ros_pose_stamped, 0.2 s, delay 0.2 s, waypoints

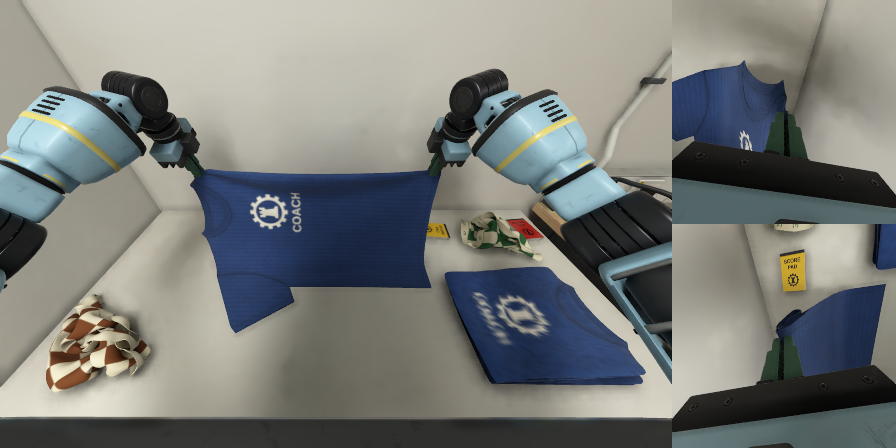R 670 -260 1134, 36 0 -93, -93 -3 -36, 4. L 667 371 1133, 36 1 -93, 93 1 36, 3. Base. Head 0 42. Camera 126 0 1427, 74 0 -67, 0 -100 0
right_pose: {position: {x: 0.6697, y: -0.2604, z: 1.1339}, orientation: {x: -0.705, y: 0.686, z: -0.131, w: 0.128}}
right_gripper: {position: 0.0037}
left_pose: {position: {x: 0.6668, y: 0.3713, z: 1.1326}, orientation: {x: 0.691, y: 0.700, z: 0.134, w: 0.125}}
left_gripper: {position: 0.0032}
base: {forward: 0.0000, left: 0.0000, turn_left: 0.000}
head: {pan: 0.001, tilt: 0.732}

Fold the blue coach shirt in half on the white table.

right_pose: {position: {x: 0.6708, y: -0.2604, z: 1.1379}, orientation: {x: -0.705, y: 0.686, z: -0.127, w: 0.125}}
right_gripper: {position: 0.0005}
left_pose: {position: {x: 0.6679, y: 0.3712, z: 1.1357}, orientation: {x: 0.692, y: 0.700, z: 0.134, w: 0.119}}
left_gripper: {position: 0.0000}
head: {pan: -0.001, tilt: 0.732}
